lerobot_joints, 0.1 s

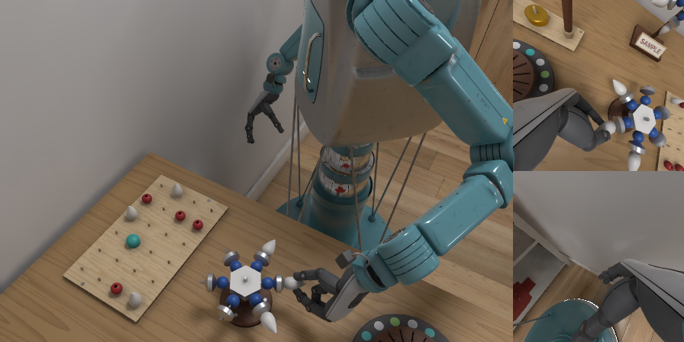R joints -18 26 -16 72 82 -28 3, 195 -227 562, -16 77 -61, 78 -28 -56, 96, tips 15 -12 123, 21 106 124, 4 106 125. L joints -44 14 52 119 72 -68 77, 214 452 837, 63 -64 -44, -7 -61 79, 3, tips 15 -33 124, 16 -59 125, 7 -44 70. Torso joints 318. Base. Camera 333 858 1598, -7 -67 -74, -99 10 0
{"right_j1.pos": -18.5, "right_j2.pos": 26.4, "right_j3.pos": -15.6, "right_j4.pos": 71.6, "right_j5.pos": 82.2, "right_j6.pos": -28.2, "right_j7.pos": 3.2, "right_grip.pos": 100, "right_thumb_x.pos": 15.0, "right_thumb_y.pos": -12.0, "right_thumb_z.pos": 123.1, "right_index_x.pos": 21.2, "right_index_y.pos": 105.6, "right_index_z.pos": 124.2, "right_middle_x.pos": 4.1, "right_middle_y.pos": 106.3, "right_middle_z.pos": 125.3, "left_j1.pos": -44.2, "left_j2.pos": 14.4, "left_j3.pos": 52.0, "left_j4.pos": 119.5, "left_j5.pos": 71.7, "left_j6.pos": -67.5, "left_j7.pos": 77.3, "left_grip.pos": 3, "left_thumb_x.pos": 15.3, "left_thumb_y.pos": -33.3, "left_thumb_z.pos": 123.5, "left_index_x.pos": 15.9, "left_index_y.pos": -58.9, "left_index_z.pos": 125.1, "left_middle_x.pos": 6.6, "left_middle_y.pos": -43.8, "left_middle_z.pos": 70.2, "t1.pos": 317.5, "forward.pos": 0.0, "left.pos": 0.0, "turn_left.pos": 0.0}

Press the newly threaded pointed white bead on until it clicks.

{"right_j1.pos": -18.4, "right_j2.pos": 26.4, "right_j3.pos": -15.6, "right_j4.pos": 71.5, "right_j5.pos": 82.2, "right_j6.pos": -28.3, "right_j7.pos": 3.2, "right_grip.pos": 100, "right_thumb_x.pos": 15.0, "right_thumb_y.pos": -12.0, "right_thumb_z.pos": 123.1, "right_index_x.pos": 21.2, "right_index_y.pos": 105.6, "right_index_z.pos": 124.3, "right_middle_x.pos": 4.0, "right_middle_y.pos": 106.3, "right_middle_z.pos": 125.3, "left_j1.pos": -43.9, "left_j2.pos": 14.6, "left_j3.pos": 51.8, "left_j4.pos": 119.5, "left_j5.pos": 71.5, "left_j6.pos": -67.5, "left_j7.pos": 77.6, "left_grip.pos": 0, "left_thumb_x.pos": 20.6, "left_thumb_y.pos": -71.6, "left_thumb_z.pos": 103.0, "left_index_x.pos": 23.8, "left_index_y.pos": -19.9, "left_index_z.pos": 102.1, "left_middle_x.pos": 6.6, "left_middle_y.pos": -43.8, "left_middle_z.pos": 67.2, "t1.pos": 317.5, "forward.pos": 0.1, "left.pos": 0.1, "turn_left.pos": 0.0}
